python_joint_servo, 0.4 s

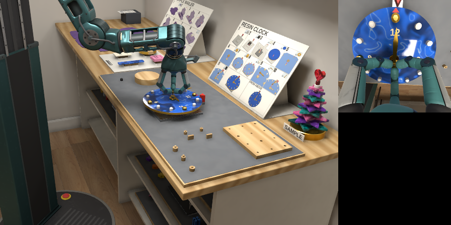R joints -16 21 78 41 -100 93, 460 187 916, 0 1 -100, 35 -94 -1, 9, tips 0 -14 136, 11 6 136, -11 6 137. Torso joints 808. Base. Camera 901 -996 1467, -32 84 -45, 93 37 4
arm.servo_j([-0.285, 0.374, 1.362, 0.717, -1.738, 1.623])
arm.gripper.move(0.009)
arm.move_thumb(0.000, -0.014, 0.136)
arm.move_index(0.011, 0.006, 0.136)
arm.move_middle(-0.011, 0.006, 0.137)
torso.move(0.808)
base.move(0.000, 0.000, 0.000)

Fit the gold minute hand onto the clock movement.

arm.servo_j([-0.282, 0.383, 1.345, 0.716, -1.735, 1.617])
arm.gripper.move(0.000)
arm.move_thumb(0.000, -0.004, 0.130)
arm.move_index(0.000, -0.002, 0.126)
arm.move_middle(-0.001, -0.004, 0.128)
